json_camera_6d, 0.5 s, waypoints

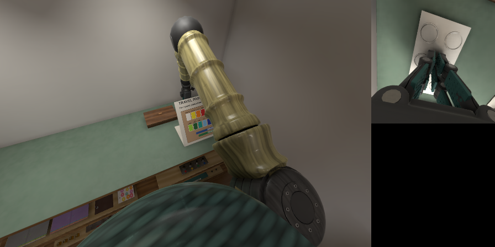R 5 -167 1093, 0 67 74, 40 68 -62, 5. Base. Head -33 48. Camera 725, 0 -67 -74
{"arm": {"position": [0.005, -0.167, 1.093], "rotation": [0.916, -0.296, 0.270, 0.400, 0.677, -0.618], "gripper": 0.005}, "base": [0.000, 0.000, 0.000], "head": [-0.584, 0.832]}

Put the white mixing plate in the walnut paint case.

{"arm": {"position": [0.092, -0.215, 1.081], "rotation": [0.916, -0.296, 0.269, 0.400, 0.676, -0.618], "gripper": 0.000}, "base": [0.000, 0.000, 0.000], "head": [-0.573, 0.826]}
